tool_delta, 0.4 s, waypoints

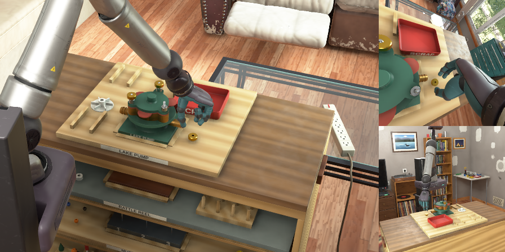R 41 1026 1402, -9 99 -6, 83 10 55, 34, tips 15 22 124, 23 71 125, 6 72 125, -10 40 66, -22 39 59. Camera 1107, 2 60 80, 100 -3 0

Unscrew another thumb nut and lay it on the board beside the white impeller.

R515482446500507576499t500500500i500500500m500500500r500500500l500500499
